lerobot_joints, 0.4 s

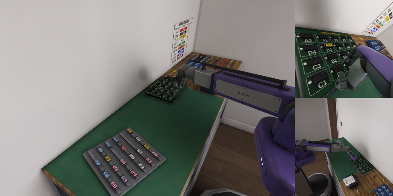R joints 34 82 91 -22 -49 41, 592 -408 44, 5 1 -100, 43 -90 2, 18, tips 17 22 105, 17 74 105, 6 35 83, -8 30 74, -18 31 66. Torso joints 674. Base. Camera 393 607 654, 30 -78 -55, -93 -37 2
{"j1.pos": 33.9, "j2.pos": 82.0, "j3.pos": 90.9, "j4.pos": -21.6, "j5.pos": -49.1, "j6.pos": 41.3, "grip.pos": 19, "thumb_x.pos": 16.7, "thumb_y.pos": 21.8, "thumb_z.pos": 104.5, "index_x.pos": 16.7, "index_y.pos": 74.2, "index_z.pos": 105.3, "middle_x.pos": 6.3, "middle_y.pos": 35.0, "middle_z.pos": 82.9, "ring_x.pos": -8.1, "ring_y.pos": 29.7, "ring_z.pos": 74.0, "little_x.pos": -18.2, "little_y.pos": 31.4, "little_z.pos": 65.6, "t1.pos": 673.5, "forward.pos": 0.0, "left.pos": 0.0, "turn_left.pos": 0.0}

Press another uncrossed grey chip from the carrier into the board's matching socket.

{"j1.pos": 29.8, "j2.pos": 81.3, "j3.pos": 39.9, "j4.pos": 5.7, "j5.pos": -44.2, "j6.pos": -5.2, "grip.pos": 20, "thumb_x.pos": 16.6, "thumb_y.pos": 21.3, "thumb_z.pos": 104.3, "index_x.pos": 16.5, "index_y.pos": 74.2, "index_z.pos": 105.4, "middle_x.pos": 6.1, "middle_y.pos": 36.3, "middle_z.pos": 87.0, "ring_x.pos": -8.6, "ring_y.pos": 30.8, "ring_z.pos": 77.1, "little_x.pos": -18.1, "little_y.pos": 32.5, "little_z.pos": 70.6, "t1.pos": 673.6, "forward.pos": 0.2, "left.pos": 0.0, "turn_left.pos": 0.0}
